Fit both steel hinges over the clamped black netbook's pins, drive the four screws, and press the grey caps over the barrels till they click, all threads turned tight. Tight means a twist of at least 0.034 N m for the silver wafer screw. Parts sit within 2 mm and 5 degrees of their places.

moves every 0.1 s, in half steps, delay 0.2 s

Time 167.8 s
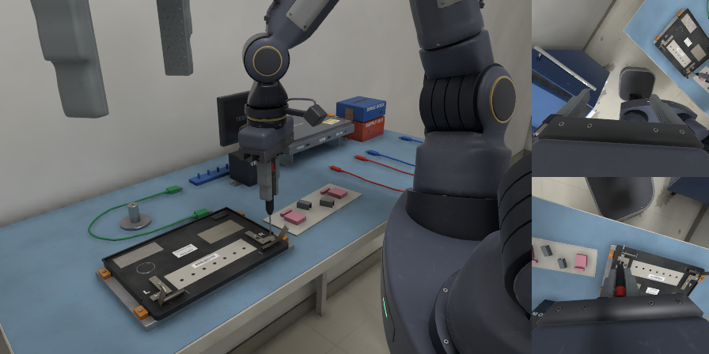C524 R500580411501600500445500416015e550461416 L480513316500600500521500598110e551461285

R503504501503624501500e495504436
R503504501502624499500
R503504501500624500500
R503504501500626500500
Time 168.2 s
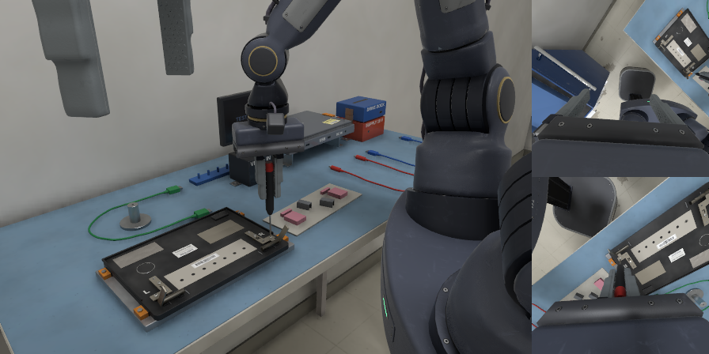C524 R500580411501600500401501488015e550461406 L480513316500600500521500598110e551461285

R503504501502624499500
R502504499502624499500
R502504499503616501500
R503504501503606501500
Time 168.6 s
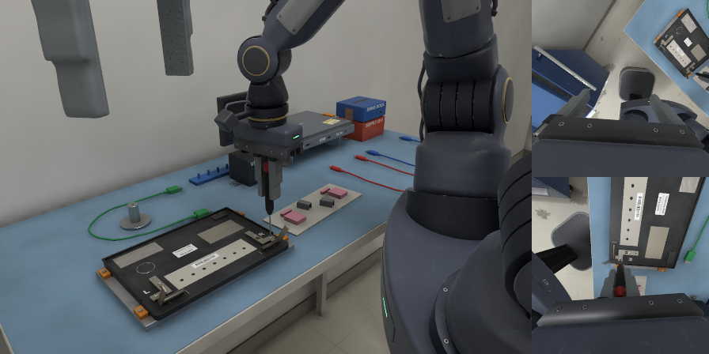C524 R500580411501600499429501570015e549464393 L480513316500600500521500598110e551461285

R503504501501578502500
R503504501500548500500
R501504502500522500500
hold
